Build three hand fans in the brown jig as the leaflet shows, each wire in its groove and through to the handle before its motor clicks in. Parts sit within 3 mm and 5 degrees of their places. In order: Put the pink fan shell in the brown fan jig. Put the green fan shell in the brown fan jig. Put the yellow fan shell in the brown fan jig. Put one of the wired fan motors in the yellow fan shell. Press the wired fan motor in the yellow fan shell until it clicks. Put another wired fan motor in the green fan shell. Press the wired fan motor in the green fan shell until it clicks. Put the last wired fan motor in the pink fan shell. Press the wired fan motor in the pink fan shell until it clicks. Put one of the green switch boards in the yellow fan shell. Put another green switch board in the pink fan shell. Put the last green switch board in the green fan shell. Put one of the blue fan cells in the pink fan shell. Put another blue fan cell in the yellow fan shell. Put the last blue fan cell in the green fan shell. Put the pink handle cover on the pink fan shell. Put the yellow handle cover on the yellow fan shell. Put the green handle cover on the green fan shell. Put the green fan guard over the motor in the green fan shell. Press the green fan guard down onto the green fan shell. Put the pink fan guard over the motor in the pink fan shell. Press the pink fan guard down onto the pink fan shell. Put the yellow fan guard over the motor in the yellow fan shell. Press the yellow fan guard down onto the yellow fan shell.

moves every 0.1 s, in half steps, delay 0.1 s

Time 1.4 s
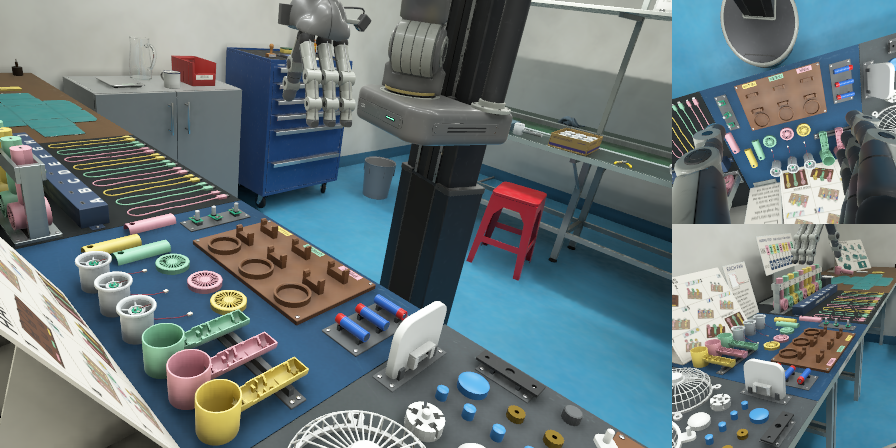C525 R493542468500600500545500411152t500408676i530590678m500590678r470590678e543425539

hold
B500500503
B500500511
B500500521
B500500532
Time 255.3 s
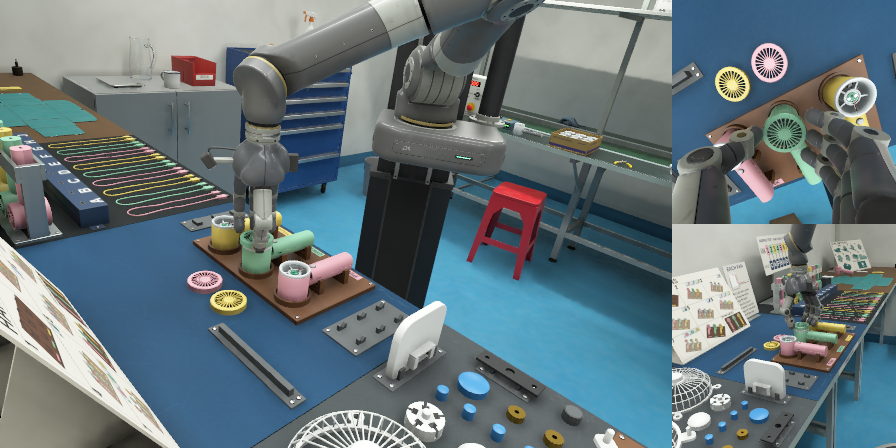C525 R476603455501600500475500597057t500460676i530535678m500540678r470536678e562486448

Rm500495499
Rt500503500
Rt500502500i500501500r500501500
Rt500501500m500497500
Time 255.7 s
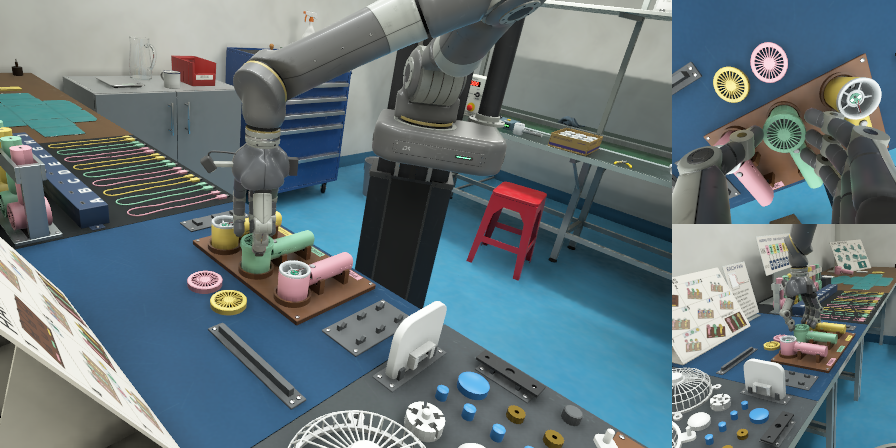C525 R476604455500600500475500597056t500461675i530535678m500540678r470535678e561487448

Rt500501500m500498500
Rt500501500i500499500m500500501r500499500
Rt500499500i500501500m500501500r500501500
Rt500497500i500503500m500503500r500503500
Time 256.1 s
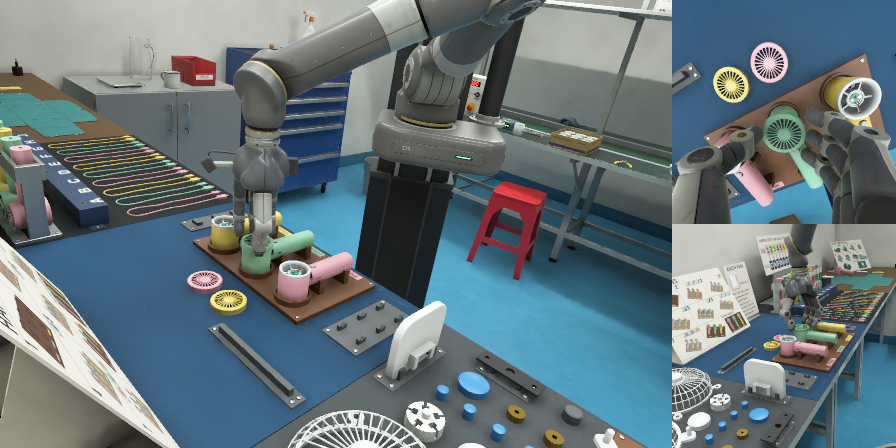C525 R476604455500600500475500597057t500460676i530535678m500540678r470536678e561487448

Rt500495500i500505500m500504499r500505500
hold
Ri500505500m500501500r500504500
Rr500503500
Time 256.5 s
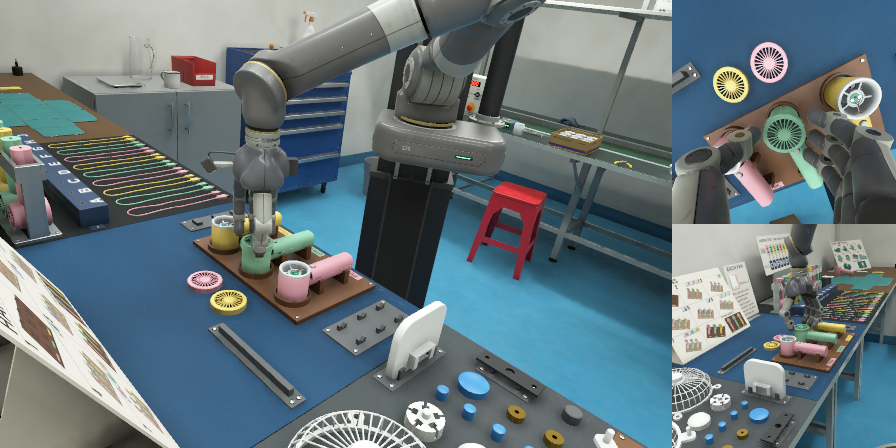C525 R476604455500600500475500597064t500457676i530539678m500544678r470539678e561487448

R500494500m500499500
R500486500
R501482502r500501501
R501484506
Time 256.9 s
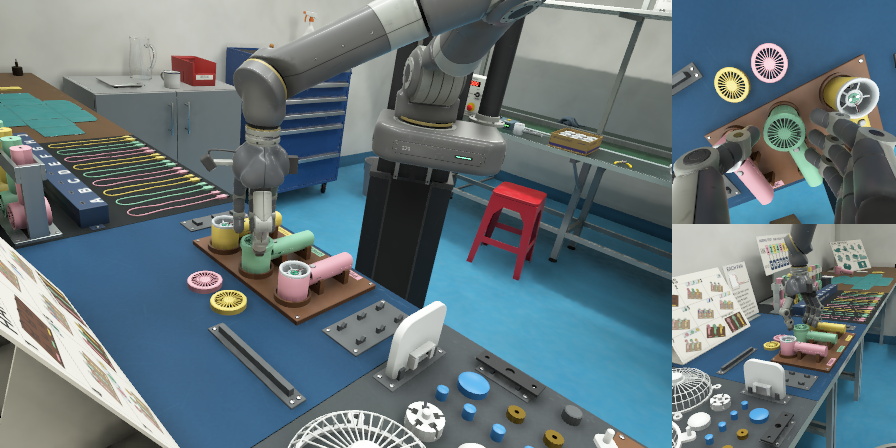C525 R476603455500600500475500597065t500456676i530542677m500543678r470542677e562486448

R501490506
hold
R500498500501498502500
hold
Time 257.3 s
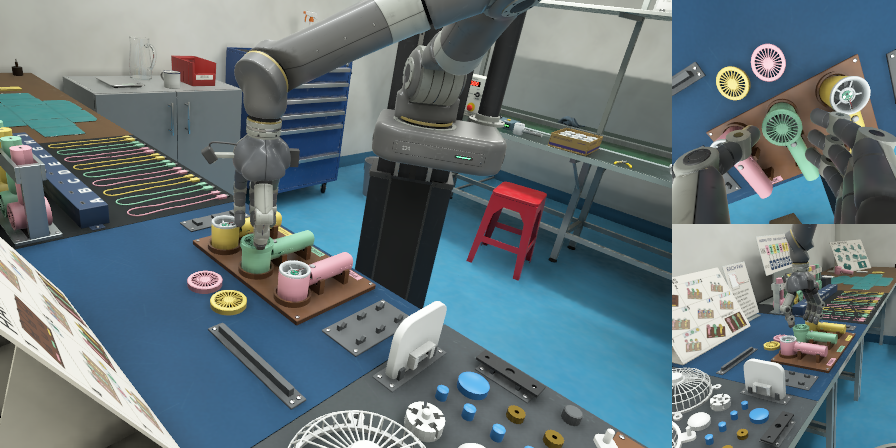C525 R476601456500600500475500597065t500455676i530542677m500543678r470543678e562484449

R500500500500500500500
Rt500508500i500492501m500492500r500491500
Rt500512500i500489501m500488500r500488500
Rt500512500i500489500m500488500r500488499
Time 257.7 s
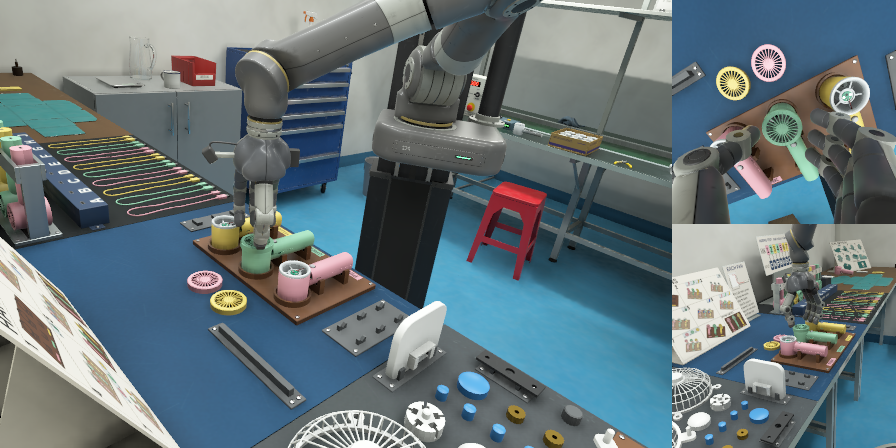C525 R476600456500600500474500597063t500456676i530541678m500542678r470542678e563484449

Rt500512500i500489500m500488500r500489500
Rt500505500i500494500m500495500r500494500
Rt500505500i500495500m500495500r500495500
Rt500504499r500498499
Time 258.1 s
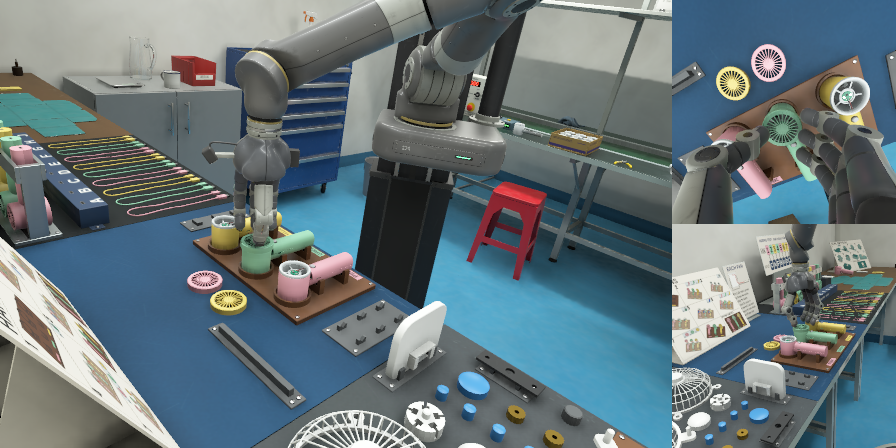C525 R476600456500600500474500597036t500469676i530528678m500528678r470528678e563484449

Rt500512496i500494498m500493498r500494498
Rt500503500i500498500m500498500r500498500
Rt500509498i500495499m500495499r500495499
Rt500496502i500502501m500502501r500502501
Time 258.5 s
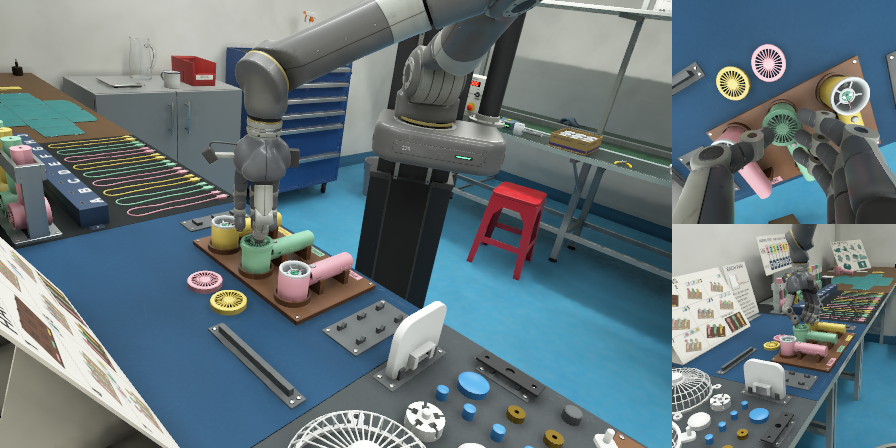C525 R476600456500600500474500597024t500477674i530524677m500524677r470524677e563484449

hold
hold
R500508500
R500516500
R500518500
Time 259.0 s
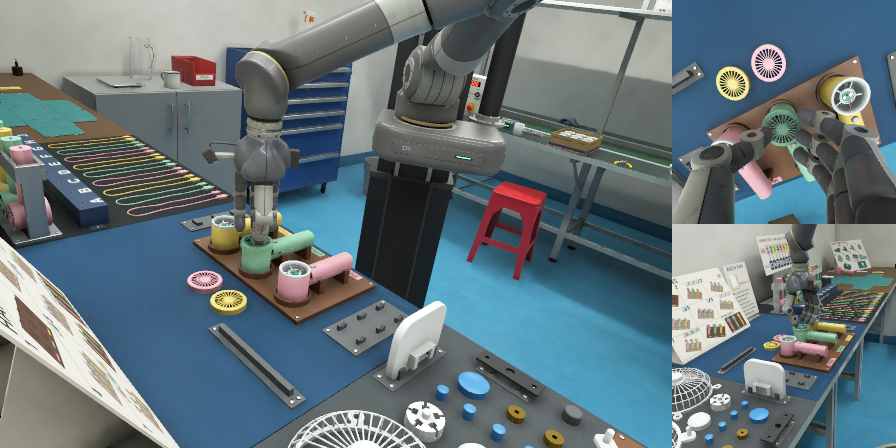C525 R476601456500600500474500597029t500473676i530525678m500525678r470525678e563484449

R500518500
R500524500
R500530500t500499501
hold
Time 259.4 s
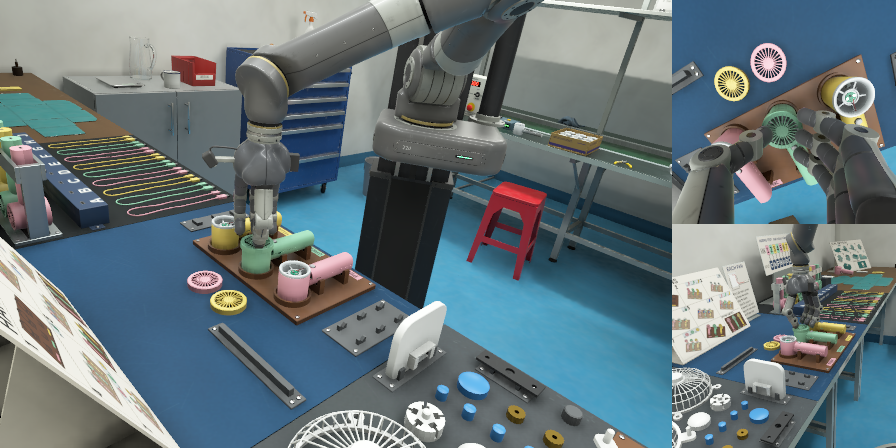C525 R476603456500600499474501597029t500473675i530525678m500525677r470525678e562485448

R500526500m500502502
R500514500t500503500i500497500m500500501r500498500
R500498500t500508498i500495499m500498500r500495499
R500486500t500510497i500494498m500496499r500494498
